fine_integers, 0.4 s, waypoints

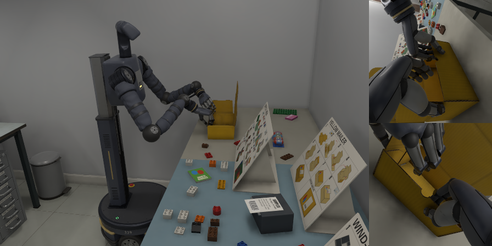R 526 -70 58, 21 0 -98, 96 18 20, 0, tips 17 43 122, 21 55 125, 6 52 124, -12 49 121, -27 49 109. L 546 41 99, 61 -20 -77, 8 98 -19, 65, tips 16 -1 124, 21 -81 126, 4 -81 125, -13 -81 122, -28 -83 109. Base. Camera 549 -1775 726, -9 93 -36, 100 8 -5
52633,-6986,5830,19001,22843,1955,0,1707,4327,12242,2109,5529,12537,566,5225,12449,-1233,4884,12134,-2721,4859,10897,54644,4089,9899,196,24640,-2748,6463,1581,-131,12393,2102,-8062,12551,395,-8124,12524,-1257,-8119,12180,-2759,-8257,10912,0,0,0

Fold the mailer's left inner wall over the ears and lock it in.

52608,-7004,4606,19110,22942,1729,0,2192,8028,9801,1908,3054,11242,509,4077,11838,-1139,4389,11913,-2715,4848,10893,54572,9433,10921,306,24396,-5896,5758,1455,-1092,12415,2091,-8427,12536,396,-8420,12505,-1256,-8437,12183,-2762,-8686,10910,6,1,4
